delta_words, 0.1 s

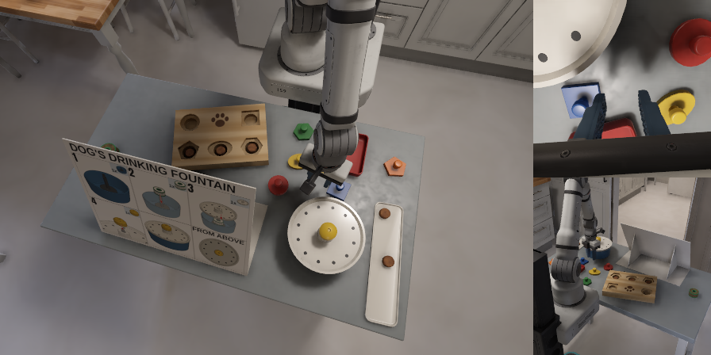R 105 698 265, -1 100 1, -88 -2 48, 36. Base. Camera 761, -4 93 36, 100 5 0

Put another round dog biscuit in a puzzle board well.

R right 49 up 1 near 22 tipaway 0 B500500500
